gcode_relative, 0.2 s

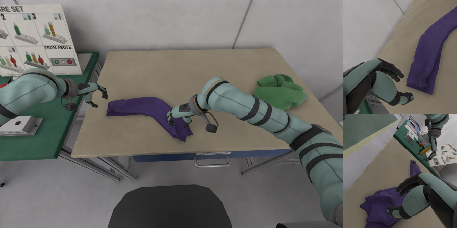R 388 -47 184, -1 0 -100, 29 96 -1, 36, tips 13 15 104, 18 64 106, 3 64 105. L 504 265 194, 3 -5 -100, -85 53 -6, 37, tips 13 -15 104, 18 -64 105, 3 -64 105. Base. Head -3 49. Camera 138 -3 630, 55 -3 -83, -5 -100 1

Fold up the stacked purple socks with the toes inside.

T1 G91 G1 X3.7 Y-1.5 Z0.4 A0.0 B-0.4 C-7.1 S36.3
T2 G91 G1 X1.2 Y7.4 Z3.1 A-0.5 B-0.3 C-7.9 S36.4
